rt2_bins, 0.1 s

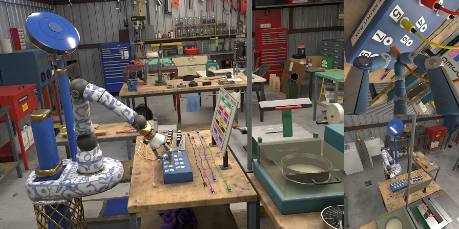R 500 -110 1022, 56 15 -82, 78 24 58, 6, tips 0 -18 147, 9 0 143, -7 0 142. Base. Camera 471 -1662 1685, 3 96 -27, 100 -6 -7

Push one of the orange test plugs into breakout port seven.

0 128 128 128 128 128 128 243 128 128 128 128 128 128 128 128 128 128 128 128
